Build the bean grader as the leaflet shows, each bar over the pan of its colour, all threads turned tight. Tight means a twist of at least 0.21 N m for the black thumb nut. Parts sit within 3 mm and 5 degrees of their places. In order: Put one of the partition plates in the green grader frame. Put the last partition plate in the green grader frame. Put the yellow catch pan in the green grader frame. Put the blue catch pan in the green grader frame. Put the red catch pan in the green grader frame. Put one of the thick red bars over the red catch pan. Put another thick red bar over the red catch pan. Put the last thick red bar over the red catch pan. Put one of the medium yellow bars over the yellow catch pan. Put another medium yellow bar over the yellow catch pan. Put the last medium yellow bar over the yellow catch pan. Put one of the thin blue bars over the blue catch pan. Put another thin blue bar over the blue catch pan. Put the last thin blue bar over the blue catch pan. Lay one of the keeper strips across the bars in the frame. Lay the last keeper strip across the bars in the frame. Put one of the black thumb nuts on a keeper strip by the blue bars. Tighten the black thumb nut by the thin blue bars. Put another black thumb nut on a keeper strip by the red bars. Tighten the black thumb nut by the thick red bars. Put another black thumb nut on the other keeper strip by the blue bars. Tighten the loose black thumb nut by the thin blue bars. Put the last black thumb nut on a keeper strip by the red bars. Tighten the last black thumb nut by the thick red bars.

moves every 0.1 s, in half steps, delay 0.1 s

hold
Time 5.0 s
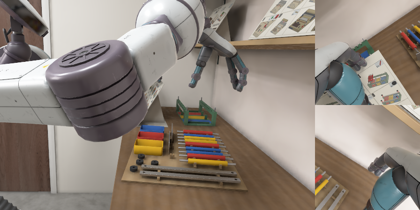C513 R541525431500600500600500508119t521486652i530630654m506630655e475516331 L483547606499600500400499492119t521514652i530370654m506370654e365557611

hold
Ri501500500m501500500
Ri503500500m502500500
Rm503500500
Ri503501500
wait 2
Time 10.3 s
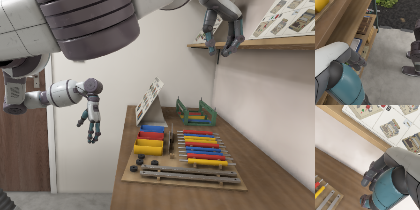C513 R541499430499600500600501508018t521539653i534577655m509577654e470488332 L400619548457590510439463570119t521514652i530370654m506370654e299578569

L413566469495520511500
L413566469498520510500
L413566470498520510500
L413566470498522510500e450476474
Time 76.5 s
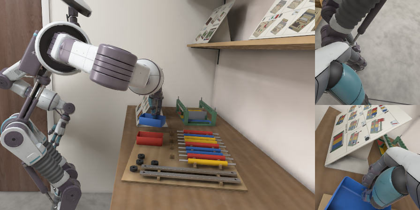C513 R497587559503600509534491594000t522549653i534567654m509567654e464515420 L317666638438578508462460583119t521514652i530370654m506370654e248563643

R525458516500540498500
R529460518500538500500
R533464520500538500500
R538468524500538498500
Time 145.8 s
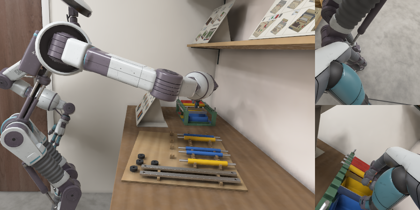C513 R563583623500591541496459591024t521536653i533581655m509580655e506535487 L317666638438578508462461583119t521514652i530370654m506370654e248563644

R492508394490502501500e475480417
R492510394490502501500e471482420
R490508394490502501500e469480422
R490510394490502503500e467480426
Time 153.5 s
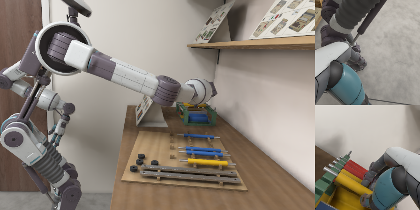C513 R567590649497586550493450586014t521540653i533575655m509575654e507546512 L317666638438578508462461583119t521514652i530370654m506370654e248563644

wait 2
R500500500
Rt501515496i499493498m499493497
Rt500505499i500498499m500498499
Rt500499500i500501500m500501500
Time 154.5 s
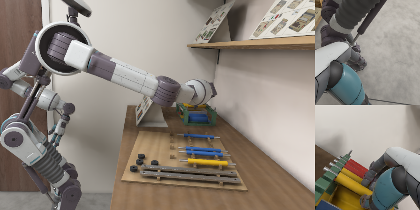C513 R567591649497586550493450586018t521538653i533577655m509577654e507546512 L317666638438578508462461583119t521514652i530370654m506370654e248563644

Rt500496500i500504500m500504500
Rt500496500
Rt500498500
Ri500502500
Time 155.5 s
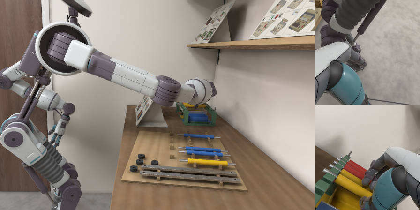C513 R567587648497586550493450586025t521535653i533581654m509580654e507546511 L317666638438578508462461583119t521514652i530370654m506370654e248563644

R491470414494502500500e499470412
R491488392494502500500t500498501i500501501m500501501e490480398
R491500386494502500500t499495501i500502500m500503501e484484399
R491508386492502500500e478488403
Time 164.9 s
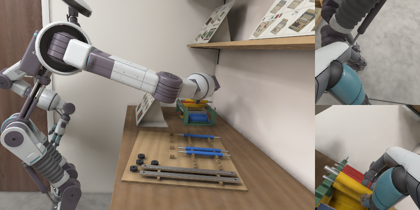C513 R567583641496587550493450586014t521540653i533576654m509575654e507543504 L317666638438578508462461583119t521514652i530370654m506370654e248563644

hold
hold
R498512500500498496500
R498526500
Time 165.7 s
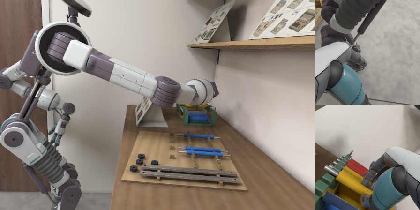C513 R568589641498586550491450586014t521540653i533576654m509575654e506546505 L317666638438578508462461583119t521514652i530370654m506370654e248563644

hold
R500502500
hold
hold
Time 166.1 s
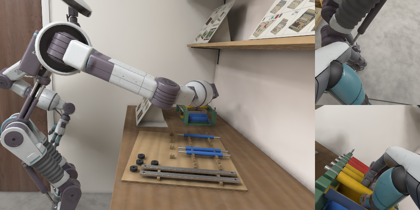C513 R568591641498586550491450586015t521540653i533576654m509575654e506547505 L317666638438578508462461583119t521514652i530370654m506370654e248563644

Rt500514496i499494498m500492497
Rt500505499i500498499m500497499
Rt500499500i500501500m500501500
hold
Ri500501500m500501500
Rt500499500i500501500m500501500
Rt500497500i500503500m500503500
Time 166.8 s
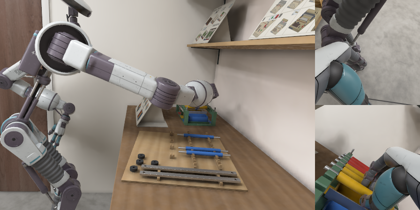C513 R568591641498586550491450586018t521538653i533577654m509577655e506547505 L317666638438578508462461583119t521514652i530370654m506370654e248563644

Rt500496500i500504500m500504500
Ri500502500
Rt500499500i500502500
hold
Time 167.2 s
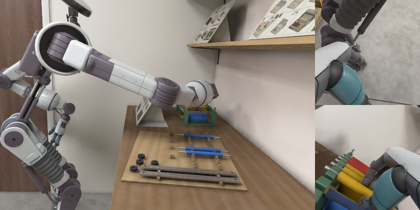C513 R567591641498586550491450586025t521535653i533580654m509581655e506547505 L317666638438578508462461583119t521514652i530370654m506370654e248563644

hold
R500474492t500502500i501499501m500498500
R499452476t500504499i500501500m500498499e508468469
R497450444494502498500t501509498i500498499m500496498e506458438
R491474412490504501500t501513497i499495499m500494498e497462414
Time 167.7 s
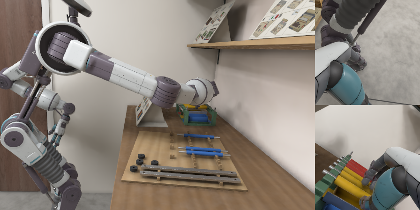C513 R567586639498586550491450586023t521536653i534580655m509580655e506544502 L317666638438578508462461583119t521514652i530370654m506370654e248563644

R488492395488504501500t500498500i500501500m500501500
R487502389488504501500t500499500i500500501m500500501
R485514389486504501500t499492502i501501501m500503502e478476405
R487514389486504501500m500501501e476472409
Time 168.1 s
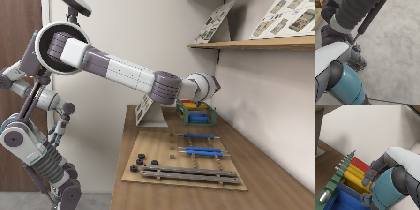C513 R565583619501590543493457590017t522541652i533579654m509578654e504538483 L317666638438578508462461583119t521514652i530370654m506370654e248563643

R487510389486504503500e473472414
R487510389486504503500e469474420
R485512389488504503500e465476422
R487512389488504503500e463476424
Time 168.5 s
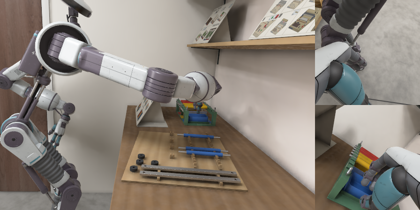C513 R562586592502594533497467594021t521537653i534578655m509579655e496531460 L317666638438578508461461583119t521514652i530370654m506370654e248563644

R487512389486504503500e462476428
R487510389486504501500e460476430
R487510389486504501500e458472432
R485514389486504503500
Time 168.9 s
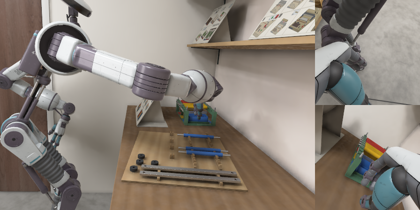C513 R559588568502597525501475597021t521537653i534578655m509579655e488526445 L317666638438578508462461583119t521514652i530370654m506370654e248563644

R487510391486504503500
R487516393486504503500
R491526414488504503500
R492538440492504502500
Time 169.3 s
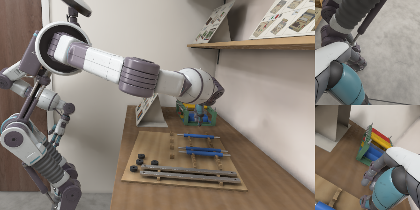C513 R556591548502599517504483599021t521537653i534578655m509579655e480523435 L317666638438578508461461583119t521514652i530370654m506370654e248563644

R496530470494502500500
R501512490
hold
hold
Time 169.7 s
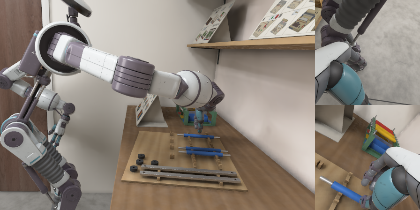C513 R555596540502599512506487599021t521537653i534578655m509579655e477523432 L317666638438578508462460583119t521514652i530370654m506370654e248563644

R500512500
R500526500
R500532500500498502500e504504506
R500530500
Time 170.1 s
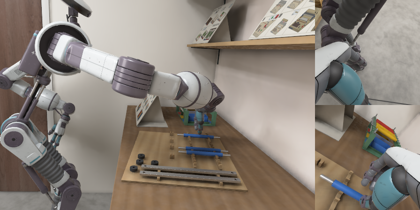C513 R555599540502599512506488599021t521537653i534578655m509579655e477524433 L317666638438578508462461583119t521514652i530370654m506370654e248563644

R500526500
R498526500
R500514500
hold
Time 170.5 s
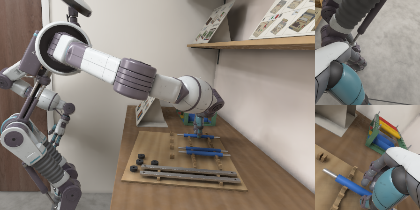C513 R555605540501599512505488599021t521537653i534578655m509579655e478525434 L317666638438578508462461583119t521514652i530370654m506370654e248563644

hold
hold
Rt500504500i500496500m500496500
Rt500505500i500495500m500495500
Ri500495500m500495500
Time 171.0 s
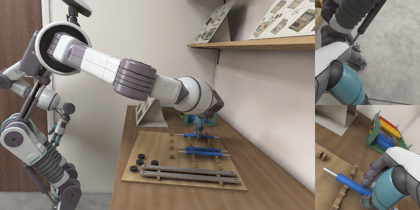C513 R555605540501599512505488599018t521539653i534577655m509577655e478525434 L317666638438578508462461583119t521514652i530370654m506370654e248563644

Rt500499500m500495500
Rt501507498i499497499m500497498
Rt502515496i499494498m500494497
Rt502522493i498491497m499493496
hold
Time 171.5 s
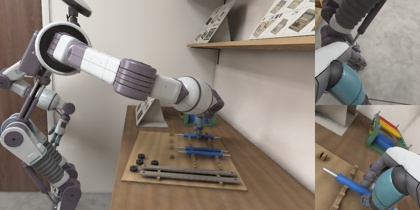C513 R555605540501599512505488599013t521540653i534574655m509574654e478525434 L317666638438578508462461583119t521514652i530370654m506370654e248563644

R500488502i498490496m499491496
R500466504
R503444520504500500500
R507432546508498500500i499490497
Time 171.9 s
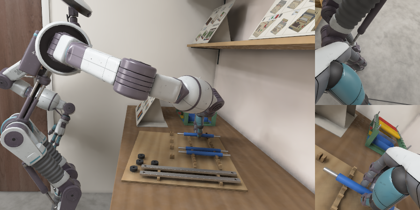C513 R555602540501599512505488599011t521542653i533574654m509574654e478524434 L317666638438578508462460583119t521514652i530370654m506370654e248563644

R509436574510496499500e528496528
R512446593512496499500e537498540
R514454603512496499500
R516458605514496499500
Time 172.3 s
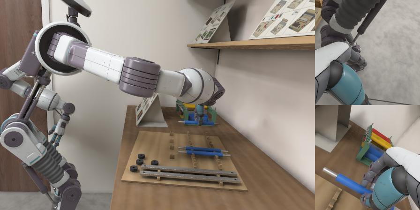C513 R557588557501598520502480598011t521542653i534573655m509574654e485524442 L317666638438578508462460583119t521514652i530370654m506370654e248563644

R515460607514496499500
R515462607514496499500e542512564
R515466607514496499500e542510568
R515470609514496499500e540514572
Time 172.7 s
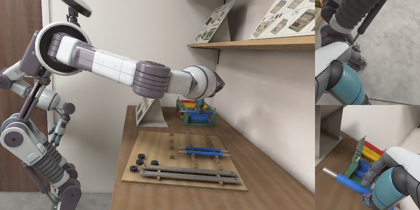C513 R561580579500596529499471596011t521542653i534573655m509574654e494526455 L317666638438578508462460583119t521514652i530370654m506370654e248563644

R515478611514496499500e539518578
R515482611514496499500
R515488611514496501500
R515498613514498501500
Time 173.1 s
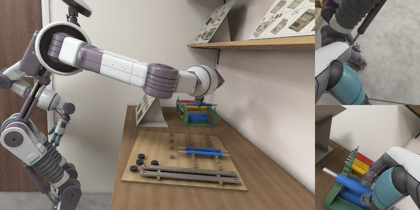C513 R564575600499593537497463593011t521542653i534573655m509574654e501529468 L317666638438578508462460583119t521514652i530370654m506370654e248563644

R517506613514498499500e526530593
R515512611514496499500e522530597
R514526595512496499500
R508548566510498499500
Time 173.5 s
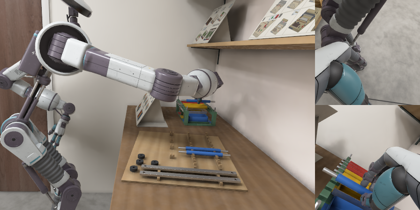C513 R567576624497589546494454589011t521542653i534573655m509574654e506536488 L317666638438578508462460583119t521514652i530370654m506370654e248563644

R506550534
R503528510
hold
R498498498502500498500
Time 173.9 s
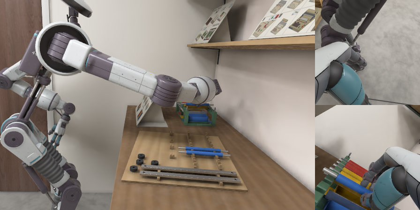C513 R568584633496587550494450586011t521542653i534573655m509574654e506543498 L317666638438578508462461583119t521514652i530370654m506370654e248563644

hold
hold
hold
R500514498500502502500
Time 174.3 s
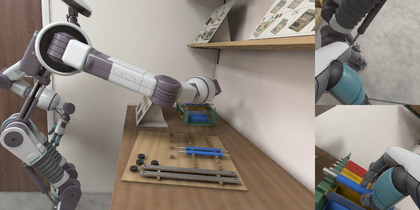C513 R568584633497586550493450586011t521542653i534573655m509574654e506544497 L317666638438578508462461583119t521514652i530370654m506370654e248563644

R500524500
R500528500
R502522502e498504506
R502518500
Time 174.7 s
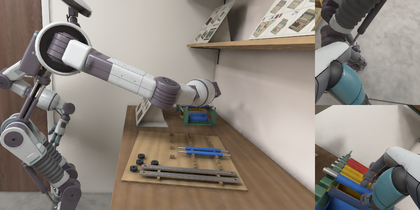C513 R568588633496586550494449586011t521542653i534573655m509574654e505546498 L317666638438578508462461583119t521514652i530370654m506370654e248563644

R500512500
hold
hold
hold
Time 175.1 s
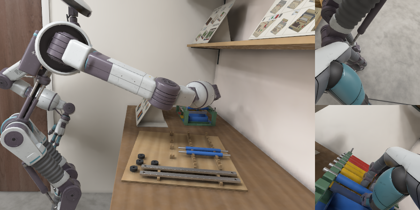C513 R568591633496586550494449586011t521542653i534573655m509574654e505547499 L317666638438578508462461583119t521514652i530370654m506370654e248563644

hold
R500500500t501510497i499495498m500495498
Rt500501500i500499500m500499500
Rt500499500i500501500m500501500
Ri500501500
Rt500500499i500501500m500501500
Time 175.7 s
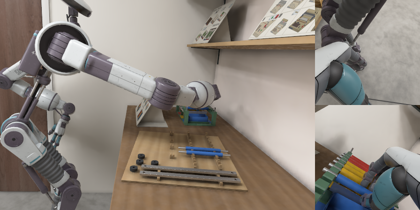C513 R568591633496586550494449586014t521540653i534574655m509574655e505547499 L317666638438578508462461583119t521514652i530370654m506370654e248563644

Rt500499500i500501500m500501500
Rt500496500i500504500m500505500
Ri500505500
Ri500503500m500503500
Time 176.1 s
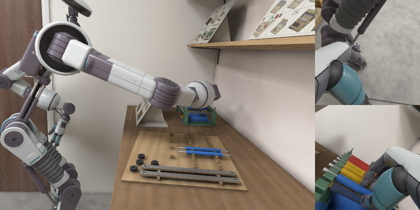C513 R568591633496586550494449586019t521537653i534577655m509578655e505547498 L317666638438578508462461583119t521514652i530370654m506370654e248563644

Rt501500500i500502500
Rt500501500i500502500
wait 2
R501474490t500501500i500501501m500499500
R501450476
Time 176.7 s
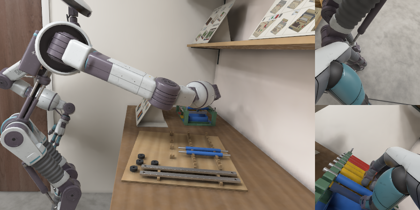C513 R568590633496586550494449586022t521537653i534579654m509580655e505547498 L317666638438578508462461583119t521514652i530370654m506370654e248563644

R497448444496502500500i500499500
R489472415492502500500e493464418
R488490395490502501500e484468405
R489502388490502501500e476476405
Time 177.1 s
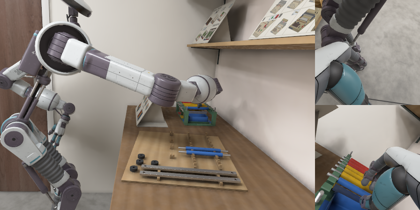C513 R567582620498588547495453588021t521537653i534579655m509579655e505541487 L317666638438578508462461583119t521514652i530370654m506370654e248563644

R487510389490502501500e472482410
R487510389490502501500e469480412
R487508389490502501500e467478416
R487506387490502501500e463478418
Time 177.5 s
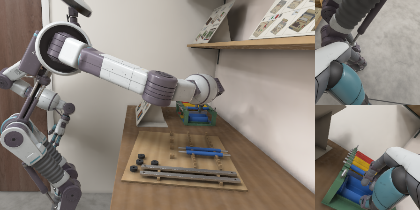C513 R564584596499591541497459591021t521537653i534579655m509579655e499536468 L317666638438578508461461583119t521514652i530370654m506370654e248563644

R487510387490502501500e461478422
R487510389490502501500e459478426
R487510389490502501500e458474428
R487508389490502501500
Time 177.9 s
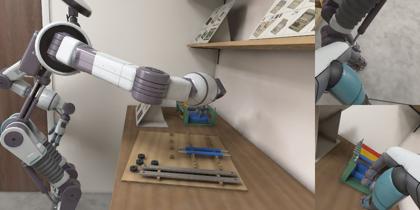C513 R561586570501594534499466594021t521537653i534579655m509579655e488530447 L317666638438578508461461583119t521514652i530370654m506370654e248563644

R487508389490504501500
R487510389490504503500
R487508389490502503500
R489508388490502501500e457468449
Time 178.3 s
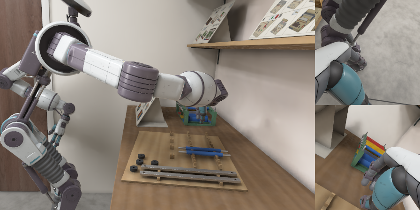C513 R559587549501596528501472596021t521537653i534579655m509579655e481527437 L317666638438578508461461583119t521514652i530370654m506370654e248563644

R487510389490502501500
R487508389490502501500
R487510391490502501500
R487510389490504501500
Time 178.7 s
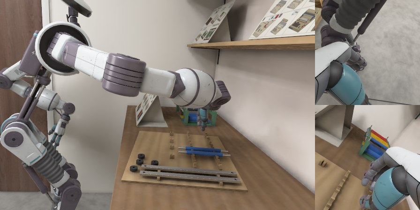C513 R556589525502598522503478598021t521537653i534579655m509579655e471521426 L317666638438578508461461583119t521514652i530370654m506370654e248563644

R487510389488504501500
R487510393488502501500
R491524414492502502500
R494536440494502502500
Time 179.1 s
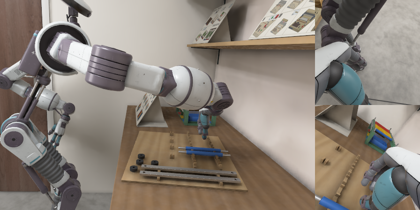C513 R553592501502599514505486599021t521537653i534579655m509579655e460515417 L317666638438578508461461583119t521514652i530370654m506370654e248563644

R496530470
R499512490
hold
hold
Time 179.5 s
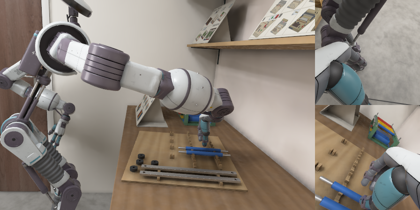C513 R553596497502599513506487599021t521537653i534579655m509579655e459515416 L317666638438578508462461583119t521514652i530370654m506370654e248563644

R500518502
R502538502498498500500
R502546502
R502536500
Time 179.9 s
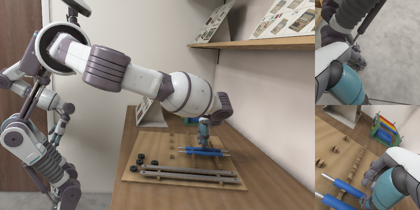C513 R553601497501599512505488599021t521537653i534579655m509579655e460516417 L317666638438578508462461583119t521514652i530370654m506370654e248563644

R498520500
R498508500
R500500500
hold
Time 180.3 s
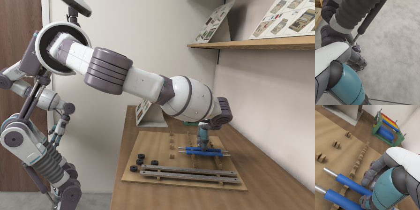C513 R553605497501599512505488599021t521537653i534579655m509579655e461518418 L317666638438578508462461583119t521514652i530370654m506370654e248563644

Rt500502500i500499500m500498500
Rt500505500i500495500m500495500
Rm500495500
Rt500505500i500495500m500495500
Rt501503499i499499499m500498499
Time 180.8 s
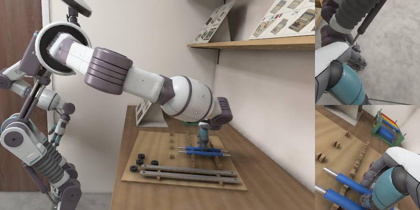C513 R553605497502599512505488599015t521540654i534575655m509575655e461518418 L317666638438578508462461583119t521514652i530370654m506370654e248563644

Rt501511497i499496499m500496498
Rt502518494i498493497m499493496
Rt502520493i499491497m499491496
R500496500i499490497m499490496
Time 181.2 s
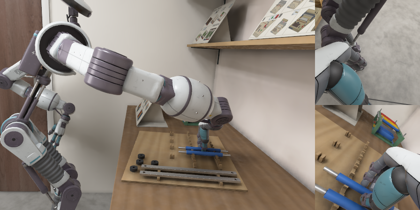C513 R553605497501599512505488599012t521542653i533575654m509574654e461518418 L317666638438578508462460583119t521514652i530370654m506370654e248563644

R500476504t502519494
R501454512
R504442538504498500500
R506444566508498500500e517496511
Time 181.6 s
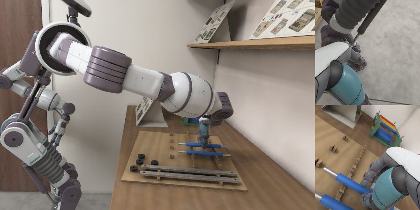C513 R553599498502599512505488599011t521542653i534574655m509574655e460517417 L317666638438578508462460583119t521514652i530370654m506370654e248563644

R512454591510498499500
R514464605510496499500
R513474609510496501500
R515472609510498499500
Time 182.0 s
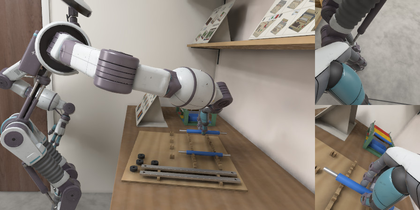C513 R556589521501598520502480598011t521542653i534574655m509574655e468520424 L317666638438578508462460583119t521514652i530370654m506370654e248563644

R513472609510498499500e545518541
R513472609510496499500e547516545
R513474609510496499500e547518549
R515476611510498499500e547520553
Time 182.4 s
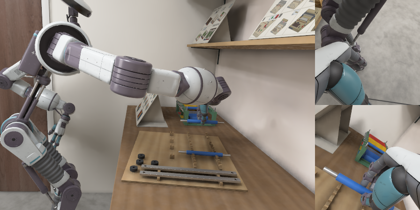C513 R558584541501597525500475597011t521542653i534574655m509574655e476523431 L317666638438578508462460583119t521514652i530370654m506370654e248563644

R515476611512498499500e545518555
R513478609512496499500
R513478609510496499500
R513480611510498499500
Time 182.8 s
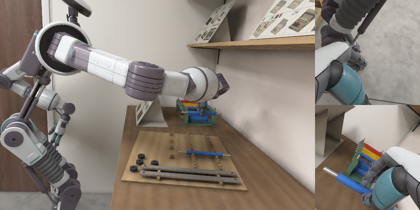C513 R561579565500595532498468595011t521542653i534574655m509574655e486527443 L317666638438578508462460583119t521514652i530370654m506370654e248563644

R513480613510498499500e542514568
R513482611510498499500e542512572
R515484611510498499500e539516576
R513488611510498499500e537520580
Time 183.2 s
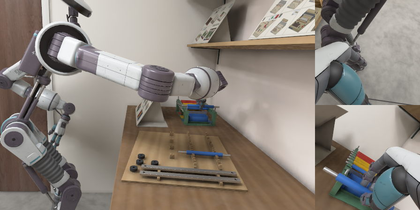C513 R564575588499592539497461592011t521542653i534574655m509574655e495530458 L317666638438578508462460583119t521514652i530370654m506370654e248563644

R513486613512498499500e535518584
R513492611510498499500e531520586
R515506609510498499500e526526591
R512526599510498499500e519534589
